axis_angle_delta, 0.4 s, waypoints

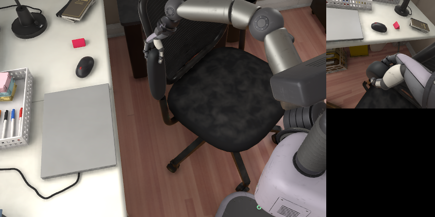R 596 -268 808, -26 45 -85, 93 -13 -35, 40, tips 11 17 103, 17 69 105, 3 70 105, -11 70 102. Camera 157 400 1658, 30 -48 -82, -88 -47 -5

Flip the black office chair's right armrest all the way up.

position: -0.2 -0.6 2.5; rotation: 0.48 0.55 -0.68 0.1; gripper: 8.0; thumb: 0.2 -2.6 0.0; index: 0.1 1.7 0.1; middle: 0.0 1.8 0.1; ring: 0.0 1.7 0.0
